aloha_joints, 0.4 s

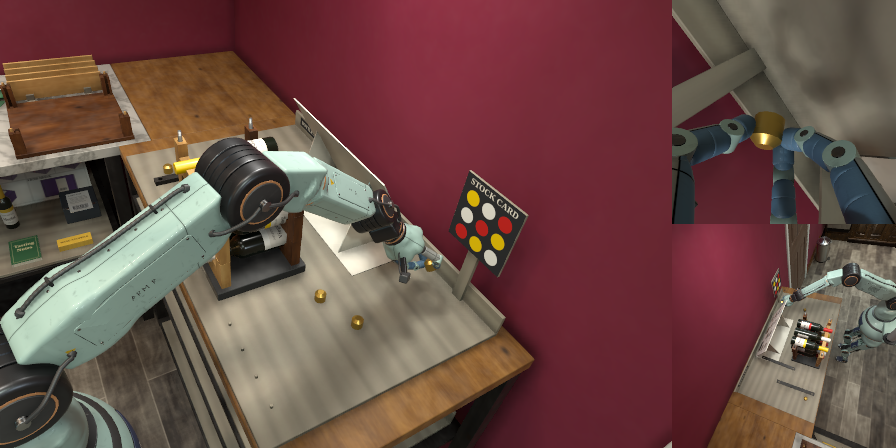R joints -11 53 70 -51 17 -60, 776 104 93, 67 -8 -74, -30 88 -37, 13, tips 0 -34 146, 5 1 147, -4 2 147. Torso joints 311. Base. Camera 127 -448 868, 44 62 -65, 86 -49 11
[-0.198, 0.929, 1.227, -0.895, 0.293, -1.046, 0.09, 0.000, -0.034, 0.146, 0.005, 0.001, 0.147, -0.004, 0.002, 0.147, 0.311, 0.000, 0.000, 0.000]

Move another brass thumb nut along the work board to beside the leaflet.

[-0.169, 0.839, 1.468, -0.946, 0.040, -0.963, 0.24, 0.000, -0.005, 0.133, -0.031, -0.018, 0.112, 0.031, -0.018, 0.111, 0.311, 0.000, 0.000, 0.000]
